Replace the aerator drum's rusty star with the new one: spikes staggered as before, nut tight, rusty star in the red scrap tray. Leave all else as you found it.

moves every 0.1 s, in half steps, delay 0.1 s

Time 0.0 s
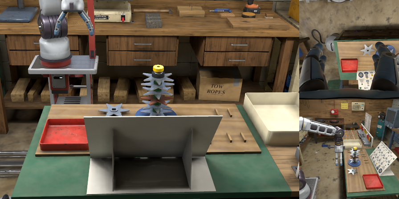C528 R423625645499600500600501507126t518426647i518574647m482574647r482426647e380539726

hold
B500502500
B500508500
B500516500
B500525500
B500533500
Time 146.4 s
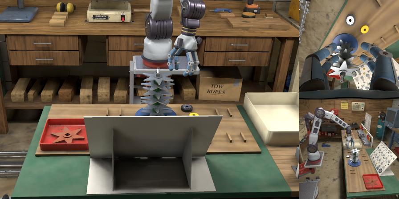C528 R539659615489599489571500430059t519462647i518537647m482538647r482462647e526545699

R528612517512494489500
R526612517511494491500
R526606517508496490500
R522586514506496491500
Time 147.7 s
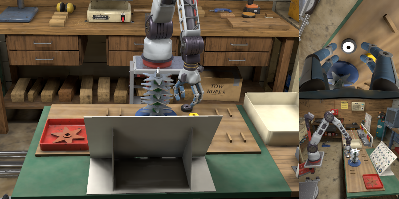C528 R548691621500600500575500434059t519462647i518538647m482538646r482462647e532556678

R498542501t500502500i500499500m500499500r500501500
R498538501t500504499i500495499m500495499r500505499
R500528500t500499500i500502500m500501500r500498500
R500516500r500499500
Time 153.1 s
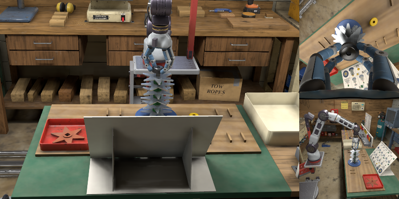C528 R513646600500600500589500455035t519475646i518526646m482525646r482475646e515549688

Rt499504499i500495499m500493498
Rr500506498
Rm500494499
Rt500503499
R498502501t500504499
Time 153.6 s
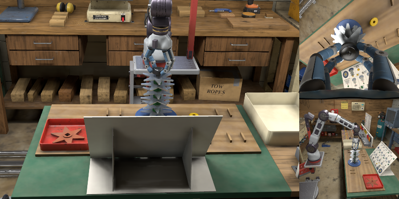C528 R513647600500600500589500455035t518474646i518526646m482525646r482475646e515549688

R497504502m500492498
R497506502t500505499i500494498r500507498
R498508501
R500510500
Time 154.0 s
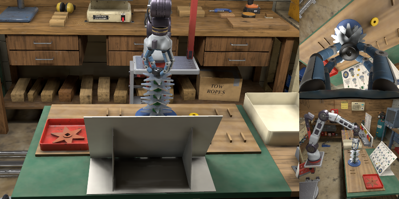C528 R513648600500600500589500455035t519474646i518526646m482525646r482475646e515549688

R500510500
R500500500
hold
hold
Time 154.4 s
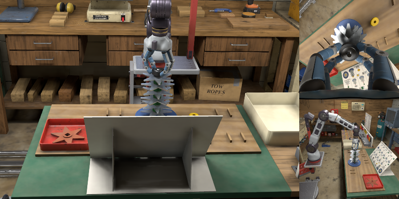C528 R513648600500600500589500455035t519475646i518526646m482525646r482475646e515549688

hold
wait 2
R498500501500498500500i501493499m501491498r501508499
R498500501500494500500
R500502500500492500500
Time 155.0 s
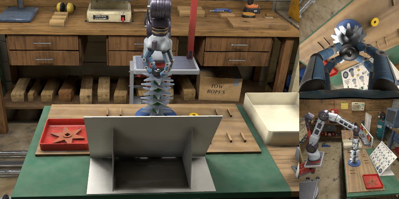C528 R513648600500600500590500456035t519475646i518526646m482525646r482475646e515549688

R500502500500492500500m501492498r501507499
R500502500500490500500t499504499i501494499m501493499r501506499
R500502500500490500500t499503499i501495499m501494499r501505499
R500502500500490500500i501496499m501495499r501504499
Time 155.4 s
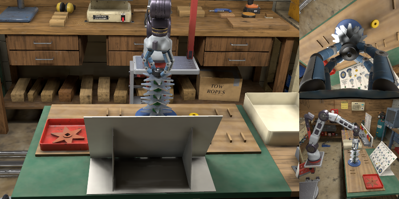C528 R513649600500600500593500463035t518475646i518526646m482526647r482475646e515549688

R500502500500490500500t500502499i501497499
R500502500500490500500i501497499r501504499
R500502500500490500500t500503499i501496499m501494498
R500502500500492500500t500505499i501493499m501491498r501507498
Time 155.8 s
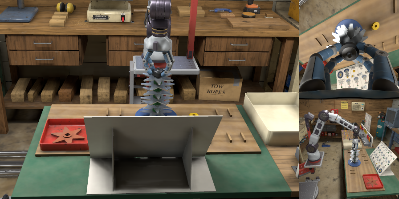C528 R513649600500600500595500468036t519474646i518526646m482526647r482475646e515550687

R500502500500490500500t500507498i501491498m501489497r501510497
R500504500500490500500i501491498m501489497r501510497
R498504501500490500500t499506498i501492498m501490497r501509497
R498502501500492500500t499505499i501492498m501491497r501508498
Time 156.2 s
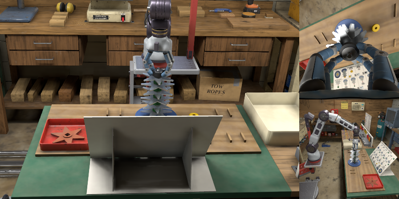C528 R513649600500600500597500475034t519475646i518526646m482525646r482475646e515550687

R500500500500502500500t499504499i501492498r501507498
Ri501492498r501507498
hold
hold
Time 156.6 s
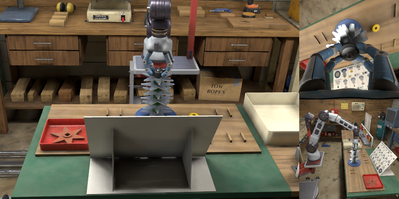C528 R513649600500600500597500475035t519475646i518526646m482525646r482475646e515550687

hold
R500500500500500500500t500506499i501491498m501489498r501509498
R500502500500506500500i501490498
R500504500501512502500m501489497
R500506500i501492498m501490497r501509498
R500506500t499504499i501494499m501492498r501507499
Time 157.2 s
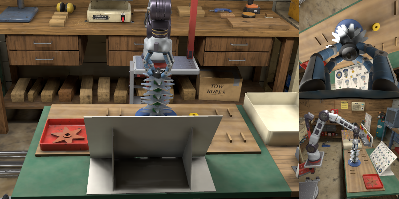C528 R513650600500600500595500470034t519475646i518526646m482525646r482475646e515550687

Rt499503499i501496499m501494499r501505499
Rt499502499i501497499m501496499r501504499
Ri501498499m501496499r501504499
Ri501498499m501496499r501503499
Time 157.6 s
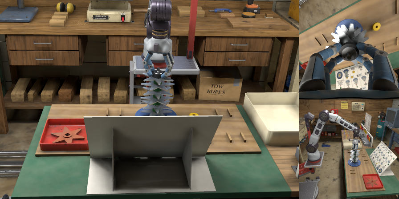C528 R513651600500600500595500469036t518474646i518526646m482526646r482475646e515550687

hold
R500500500t500501500i500499500m500499500r500501500
Rt500499500i500500501m500501500r500499500
Ri500501500
Rt500499500m500501500r500499500
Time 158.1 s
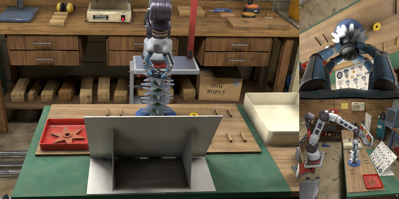C528 R513651600500600500595500469037t518474646i518527646m482527647r482474646e515550687

Rt500499500i500501500m500501500r500499500
Rt500496500i500504500m500503500r500496500
Rt500494500i500505500m500506500r500494500
Rt500496500m500505500
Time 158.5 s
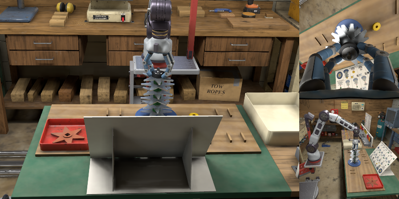C528 R513651600500600500595500469041t518472646i518529646m482528647r482472646e515550687

Rt500498500
hold
hold
R500482500t500501500i500499500m500498500r500502500
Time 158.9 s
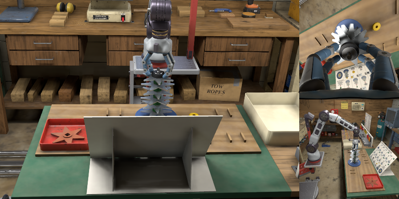C528 R513651600500600500595500469049t518468646i518533646m482533647r482467646e515550687

R503462501t500502500i500496500m500495499r500504499
R514442500499502498500t500508499i500488498m500487497r500512498
R532438498500504500500t500500501i500500501m500499500r500501500
R564454498500508500500t500499501i500502501m500503501r500497501
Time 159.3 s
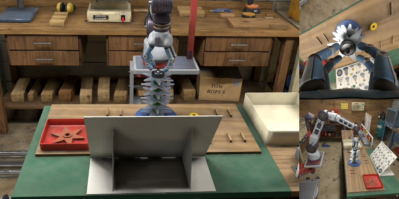C528 R515642600500600500595500469038t518472646i518526645m482525645r482474645e516549689

R592484497500510500500
R602516497502510499500t500499500
R600538498502510499500r500499500
R593558498500510500500
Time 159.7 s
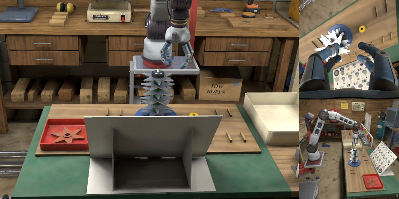C528 R533640600500600500593500462045t518469647i518530647m482530647r482469647e521549690

R583570498499508498500
R559588499499506498500
R539600500
R524606501500502500500
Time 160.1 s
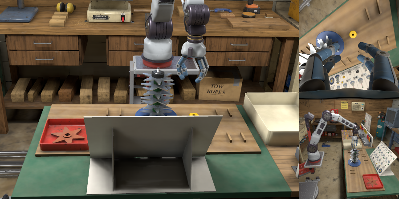C528 R548656600500600500590500457045t518469647i518531647m482530647r482469646e528552683

R516610499
R514608500500502500500
R514604500499502498500
R511582502
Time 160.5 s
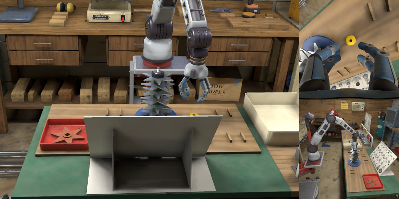C528 R551679599499600501590501456045t518469647i518531647m482530647r482469646e532559674

R507558500
R504532499
R502518499
R500506500
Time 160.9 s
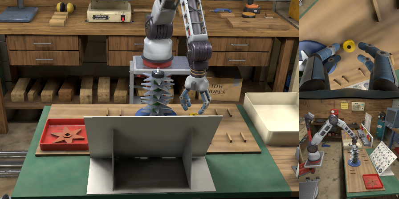C528 R553690599500600500590500456045t518469647i518531647m482530647r482469646e535564668

R500504500
hold
hold
R501516502t500503500i500497500m500498500r500503500
R501532502t500506499i500492499m500492499r500507499
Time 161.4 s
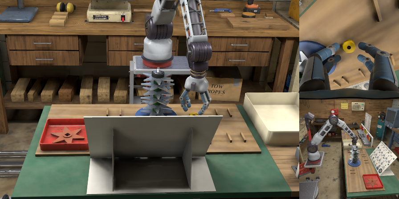C528 R553690599500600500590500456045t518469647i518530647m482530647r482469646e535564667

R500542500t500502500i500499500m500499500r500501500
R500536500i500500499m500499500r500501500
R498528501500502500500t500499500i500502500m500502500
R500516500
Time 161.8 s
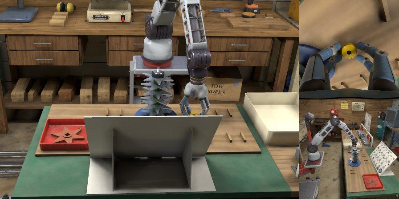C528 R553698600500600500590500456039t518472647i518528646m482527646r482472646e536568664

hold
R500504500
Rt500501500i500499500m500499500r500501500
Rt500505500i500495500m500495500r500505500
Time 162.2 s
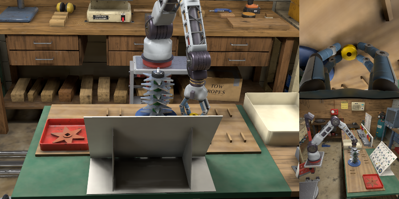C528 R553700600500600500589500455039t518472646i518528646m482528646r482472646e536569662

Rt500508500i500492500m500492500r500508500
Rt500510500i500490500m500489500r500510500
Rt500503499i500495499m500495499r500505499
Rt500512496i500482494m500482494r500518494
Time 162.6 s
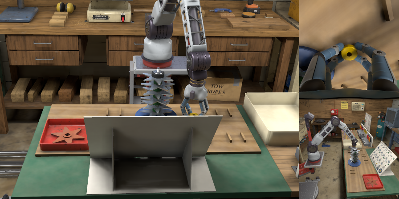C528 R553700600500600500589500455022t518481646i518520646m482520647r482480646e536569662

Rt500522490i500469485m500469485r500531485
Rt500528486i500463479m500463479r500538479
Rm500466480r500535479
Rt499524487i500465480m500468482r500533481
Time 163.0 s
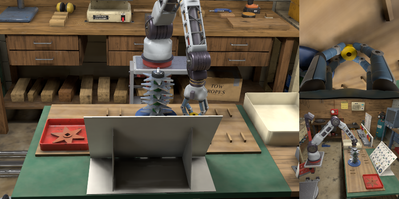C528 R553700600500600500589500455015t520485645i518516645m482514644r482485645e536569662

Rt498523488i500467481m500471484r500531482
Rt498522489i500467482m500472485r500530483
hold
R500496500t498521489i500468483r500530484
R500480500500498500500
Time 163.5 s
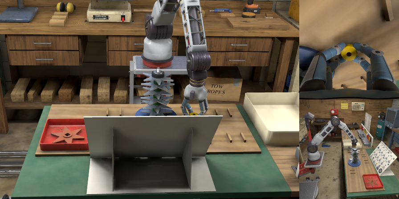C528 R553700600500600500589500455015t520485645i518516645m482514644r482485645e536569662

R500456500
R496424501500494500500
R494398499500492500500
R492386498500490500500
